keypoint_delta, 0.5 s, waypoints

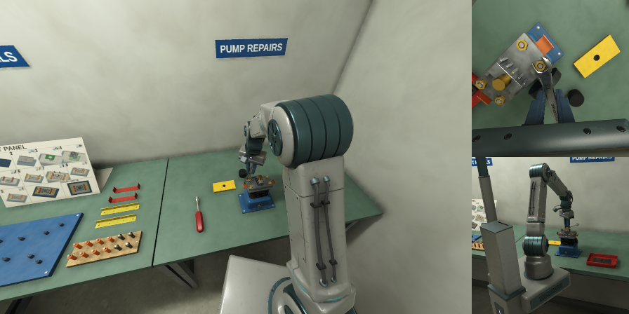R 71 551 497, -1 100 1, -92 -1 40, 16. Base. Head 11 43. Camera 724, 0 68 73, 100 0 0

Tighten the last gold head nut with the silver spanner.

R492500509490499509518501487 B500500498 E499500
